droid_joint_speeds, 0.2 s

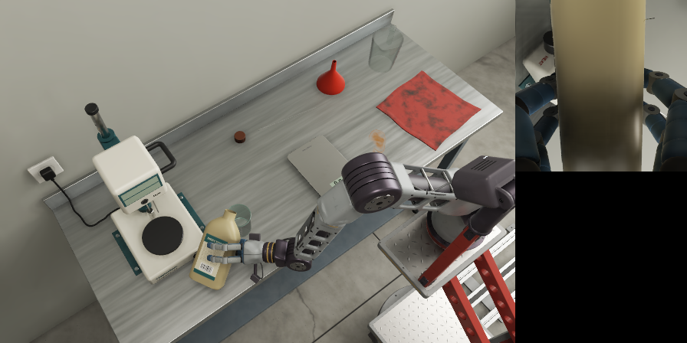R joints -68 51 113 24 -64 -39, 582 641 122, 67 71 -19, -28 49 82, 56, tips 18 -36 146, 18 36 146, -18 36 146, -18 -36 146. Torso joints 506. Base. Camera 97 792 1377, 43 -28 -86, -57 -82 -2

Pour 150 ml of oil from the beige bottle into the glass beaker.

[0.03, 0.18, 0.02, -0.19, -0.32, 0.65, 0.67, 0.000, 0.000, 0.000, 0.000, 0.000, 0.000, 0.000, 0.000, 0.000, 0.000, 0.000, 0.000, 0.000, 0.000, 0.000, 0.00]
